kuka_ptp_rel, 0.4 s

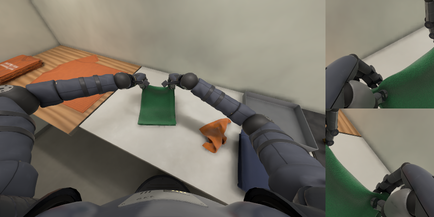R joints 56 27 -60 96 26 -63 49, 651 -48 119, 26 15 -95, 93 22 29, 2, tips 18 42 123, 21 61 127, 5 57 126, -13 50 121, -28 51 110. L joints 85 40 -99 97 36 -43 71, 655 110 118, 26 -16 -95, -93 22 -29, 2, tips 16 -42 122, 19 -61 126, 3 -58 125, -12 -52 122, -27 -54 109. Torso joints 663. Base. Head 0 52. Camera 125 0 568, 62 0 -78, 0 -100 0

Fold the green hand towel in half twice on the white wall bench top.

R: PTP_REL {A1 -3.94, A2 2.94, A3 0.72, A4 10.60, A5 -13.06, A6 -0.33, A7 5.90}
R: GRIP(0.0)
R: SET_index({index_x -0.1, index_y -1.6, index_z -1.0})
L: PTP_REL {A1 -2.59, A2 4.54, A3 2.30, A4 10.79, A5 -17.88, A6 -5.30, A7 9.84}
L: GRIP(0.0)
L: SET_index({index_x 0.1, index_y 1.2, index_z 0.2})
